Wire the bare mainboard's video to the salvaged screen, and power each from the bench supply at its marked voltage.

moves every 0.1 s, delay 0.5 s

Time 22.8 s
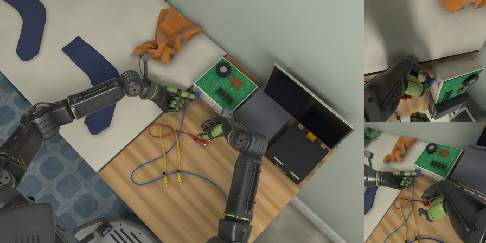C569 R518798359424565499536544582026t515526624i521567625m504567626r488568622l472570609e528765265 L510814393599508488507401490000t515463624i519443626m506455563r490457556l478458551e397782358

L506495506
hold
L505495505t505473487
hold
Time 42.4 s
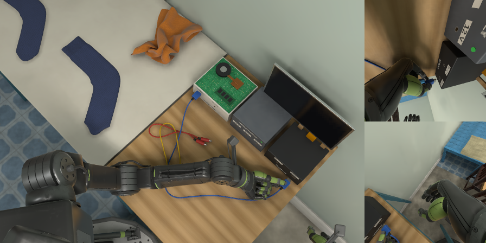C569 R595795283495578562581540458026t515526624i521567625m504567626r488568622l472570609e520756212 L576812321599506487506400502000t517463624i516442625m507455563r490457556l478458551e458802322

L503504501505499496500
L504504501505499496500
L504502502504499497500
L504502503t501490497i502511497
L503502505501500499500t501487496i502513496
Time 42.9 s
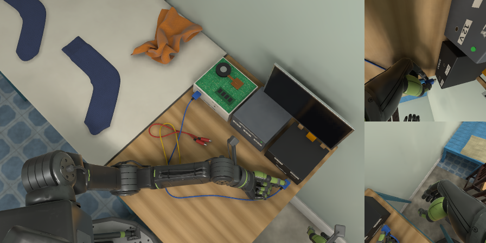C569 R595795283495578562581540458026t515526624i521567625m504567626r488568622l472570609e520756212 L576812321599506487506400502000t517463624i516442625m507455563r490457556l478458551e458802322

L503502506t501485495i502515495
L503502506t502483494i503517493
L502501505t502481493i504519492
L502501505t503479492i504520491
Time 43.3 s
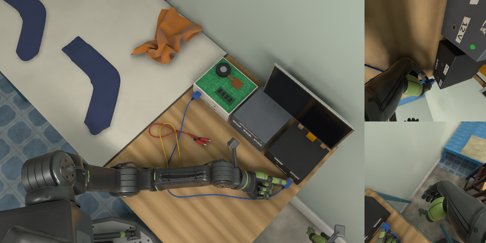C569 R595795283495578562581540458026t515526624i521567625m504567626r488568622l472570609e520756212 L578813321599502489501400495000t517463624i516442625m507455563r490457556l478458551e458802321

hold
L502500505t505480492i498521490
Lt508482493i495521490
Lt511482493
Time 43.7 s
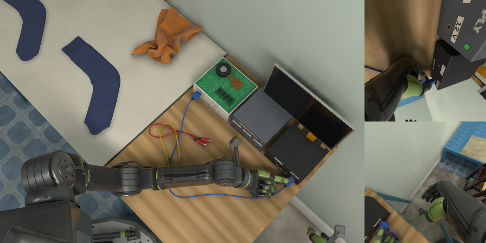C569 R595795283495578562581540458026t515526624i521567625m504567626r488568622l472570609e520756213 L580813323599502489502400494000t516463624i516443625m507455563r490457556l478458551e460801321

hold
Lt514481492i500521490
L499501501
L499501500t515480492i502519491
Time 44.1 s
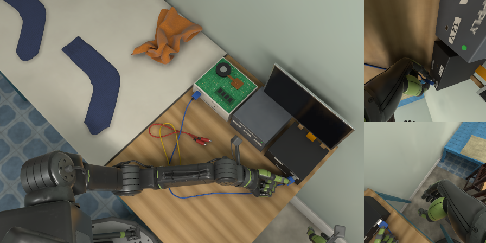C569 R595795283495578562581540458026t515526624i521567625m504567626r488568622l472570609e520756213 L581813324599503489502400494000t512460623i524445625m507455563r490457556l478458551e461801322

L498500499i503517493
L497500499t508488496i501510496
L498500500t498499500i498502500
Lt497502500i500499500
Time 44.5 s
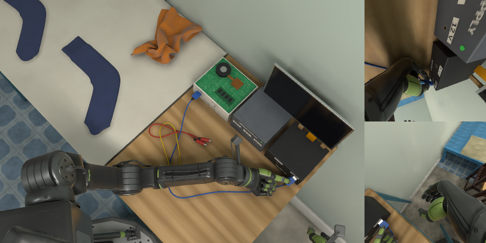C569 R595795283495578562581540458026t515526624i521567625m504567626r488568622l472570609e520756213 L581813324599502489501400494000t511462624i518443625m507455563r490457556l478458551e460801322

Lt497504500i499498500
Lt500509499i499492499m500500502r500501502l500501501
Lt502509500i499491499m500501506r500502503l500502504
Lt503505500i500495500m499503508r500503504l501502505
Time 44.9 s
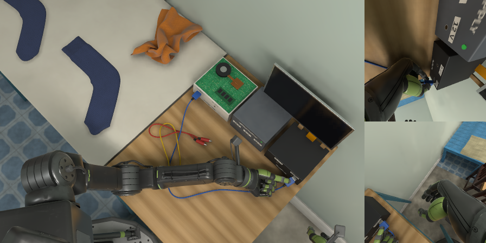C569 R595795283495578562581540458026t515526624i521567625m504567626r488568622l472570609e520756213 L580813323599502488501400494000t514463624i516443625m507455563r490457556l478458551e460801322

Lm499501508r500501506l500500503
L499501499499500500500i500498501m499499504l500500503
L501501499496499501500t501500500m500499503r500500504
L502501498494498501500i499498500
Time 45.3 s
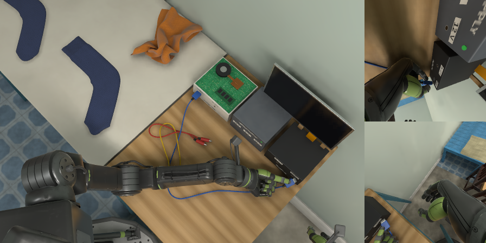C569 R595795283495578562581540458026t515526624i521567625m504567626r488568622l472570609e520756213 L580813324599502489501400494006t511468624i515439625m507455563r490457557l478458552e460801321

L503501497494498501500m500500502r500500502l501500501
L502501497496499501500i499497500
Ll501500501
Ll500501501
